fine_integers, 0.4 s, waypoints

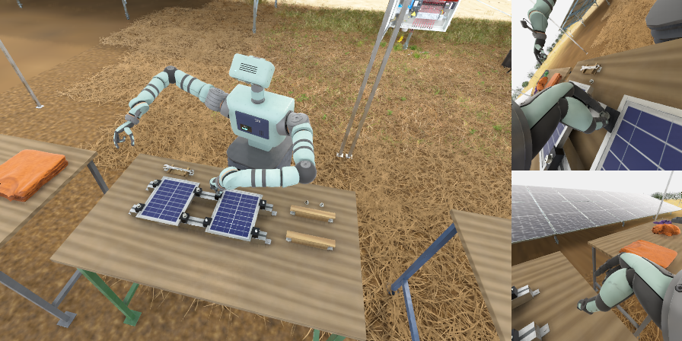R 517 -472 190, 49 50 -71, 71 -70 -1, 35, tips 13 7 105, 13 71 105, 5 36 62. L 477 13 78, -1 -5 -100, 19 98 -5, 1, tips 12 -29 104, 16 -48 106, 6 -37 56. Base. Camera 1089 499 966, -65 -31 -70, -46 89 3
51715,-47197,19033,-24543,-10278,-9995,3458,1306,660,10464,1320,7117,10549,538,3637,6194,47661,1294,7782,-3005,-31211,748,125,1216,-2865,10399,1583,-4844,10605,559,-3657,5571,0,0,0

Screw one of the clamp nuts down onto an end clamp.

51698,-47199,19033,-24547,-10280,-9991,3482,1303,660,10464,1324,7160,10548,538,3671,6196,47587,1195,7683,-12992,-28430,705,0,1432,-4186,9870,1613,-3275,9919,559,-3657,5371,9,13,-3
